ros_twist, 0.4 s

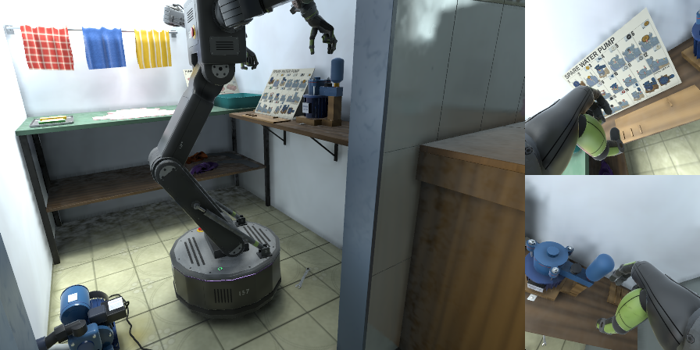R 463 -58 1094, 1 0 -100, 100 0 1, 71, tips 14 4 124, 23 90 125, 6 90 125, -9 40 66, -21 39 60. L 304 411 1023, 0 0 -100, -96 -29 0, 14, tips 17 -26 106, 17 -67 107, 6 -44 74, -10 -40 66, -21 -39 59. Base. Camera -316 -1296 1027, 35 88 -32, 93 -38 -3

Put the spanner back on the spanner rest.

right_twist: {linear: {x: 0.001, y: 0.000, z: 0.000}, angular: {x: 0.00, y: 0.00, z: 0.00}}
right_gripper: {position: 0.072}
right_thumb: {thumb_x: 0.000, thumb_y: 0.000, thumb_z: 0.000}
right_index: {index_x: 0.000, index_y: 0.000, index_z: 0.000}
right_middle: {middle_x: 0.000, middle_y: 0.000, middle_z: 0.000}
right_ring: {ring_x: 0.000, ring_y: 0.000, ring_z: 0.000}
right_little: {little_x: 0.000, little_y: 0.000, little_z: 0.000}
left_twist: {linear: {x: -0.109, y: 0.157, z: -0.127}, angular: {x: 0.00, y: 0.01, z: 0.41}}
left_gripper: {position: 0.016}
left_thumb: {thumb_x: 0.000, thumb_y: 0.006, thumb_z: 0.003}
left_index: {index_x: 0.000, index_y: -0.004, index_z: 0.002}
left_middle: {middle_x: 0.000, middle_y: 0.000, middle_z: 0.002}
left_ring: {ring_x: 0.000, ring_y: 0.000, ring_z: 0.000}
left_little: {little_x: -0.001, little_y: 0.000, little_z: 0.003}
cmd_vel: {linear: {x: 0.000, y: 0.000}, angular: {z: 0.000}}
